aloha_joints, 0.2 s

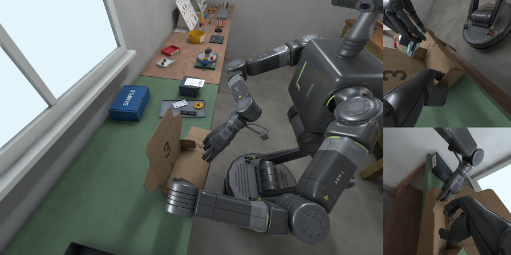R joints 76 -9 -86 91 26 -70 41, 428 246 911, 38 1 -93, 52 83 22, 36, tips 15 21 124, 24 72 125, 6 72 125, -10 41 66, -22 40 59. L joints 52 50 -29 69 81 -93 -103, 527 421 853, 31 19 -93, 17 95 26, 23, tips 22 -66 107, 22 -108 123, 3 -100 125, -10 -40 66, -21 -39 60. Torso joints 263. Base. Camera 457 626 1489, 8 -66 -74, -99 -12 0
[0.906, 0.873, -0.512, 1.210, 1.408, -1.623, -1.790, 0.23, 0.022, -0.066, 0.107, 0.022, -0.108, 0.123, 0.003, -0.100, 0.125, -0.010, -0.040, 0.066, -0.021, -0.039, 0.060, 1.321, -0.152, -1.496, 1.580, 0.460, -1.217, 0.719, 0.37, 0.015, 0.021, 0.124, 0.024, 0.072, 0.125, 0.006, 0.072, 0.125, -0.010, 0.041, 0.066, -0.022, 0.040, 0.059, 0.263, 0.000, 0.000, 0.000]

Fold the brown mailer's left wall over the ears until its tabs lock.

[0.907, 0.856, -0.538, 1.196, 1.376, -1.619, -1.761, 0.08, 0.028, -0.088, 0.076, 0.022, -0.108, 0.124, 0.003, -0.087, 0.126, -0.010, -0.041, 0.065, -0.021, -0.039, 0.060, 1.228, -0.202, -1.516, 1.581, 0.300, -1.124, 0.853, 0.37, 0.015, 0.022, 0.124, 0.024, 0.072, 0.125, 0.006, 0.072, 0.125, -0.010, 0.040, 0.065, -0.021, 0.039, 0.059, 0.263, 0.000, 0.000, 0.000]
